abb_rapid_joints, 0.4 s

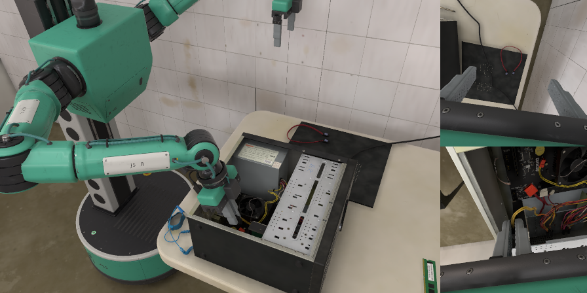R joints 109 50 -111 93 89 -68 43, 699 -320 183, 33 1 -94, -2 100 0, 6. L joints 127 39 -108 86 117 -98 44, 611 245 386, 0 0 -100, 0 100 0, 110. Torso joints 526. Camera 975 -825 915, -38 65 -66, 89 46 -7
T_ROB_R: MoveAbsJ [108.6,49.6,-111.4,92.7,88.5,-67.6,42.5], vmax, fine, tool0;
T_ROB_R: g_MoveTo 6.4;
T_ROB_L: MoveAbsJ [126.8,39.0,-108.0,85.8,117.3,-98.3,44.3], vmax, fine, tool0;
T_ROB_L: g_MoveTo 110.0;
Set_torso [526.1];

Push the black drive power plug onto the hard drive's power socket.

T_ROB_R: MoveAbsJ [106.9,49.6,-111.7,92.7,86.8,-66.0,43.3], vmax, fine, tool0;
T_ROB_R: g_MoveTo 0.0;
